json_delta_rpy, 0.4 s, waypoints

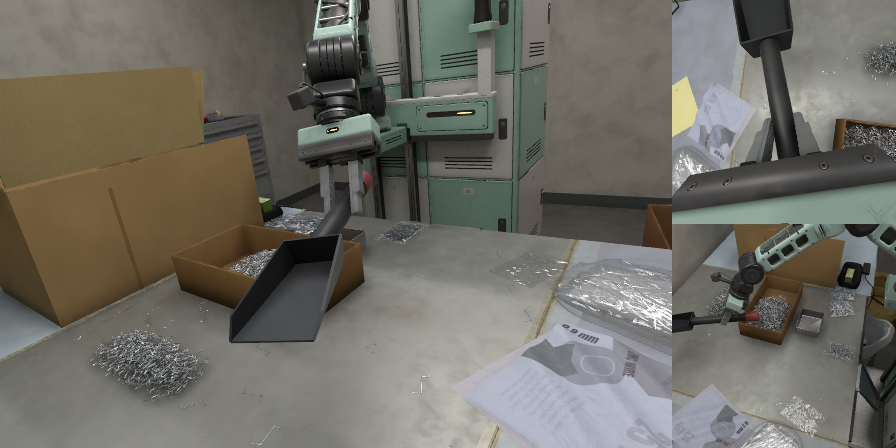R 866 242 224, 45 26 -86, 32 -94 -12, 28. Camera 1299 573 394, -74 -59 -33, -59 80 -13

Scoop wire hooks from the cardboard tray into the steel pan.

{"arm": {"position": {"x": -21.1, "y": -46.0, "z": 4.9}, "rotation": {"roll": 1.1, "pitch": 7.7, "yaw": -27.7}, "grip": 0.01}}
